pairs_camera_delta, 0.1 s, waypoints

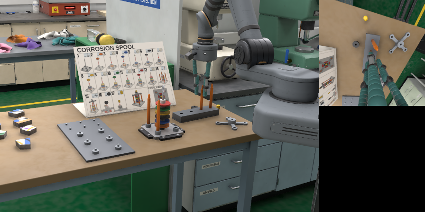R 177 -60 1720, -3 95 31, 99 6 -9, 30. Camera 1401, 3 -95 -32

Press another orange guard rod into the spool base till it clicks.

position x=+1 y=+11 z=+3 rotation rx=+0.2 ry=+0.0 rz=+0.1
